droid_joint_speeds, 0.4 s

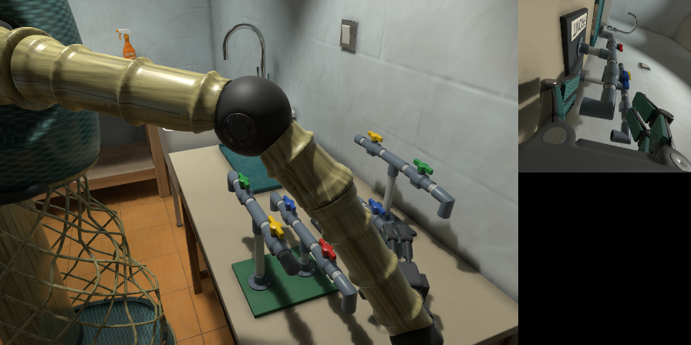R joints 88 28 2 55 -98 98 124, 855 -373 95, 29 96 6, 1 -7 100, 87. Torso joints 752. Base. Camera 450 -968 653, 15 86 -48, 98 -18 -2

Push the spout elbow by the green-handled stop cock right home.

[-0.10, 0.07, -0.02, -0.30, 0.02, 0.13, 0.20, 0.22, 0.001, 0.000, 0.000, 0.000]
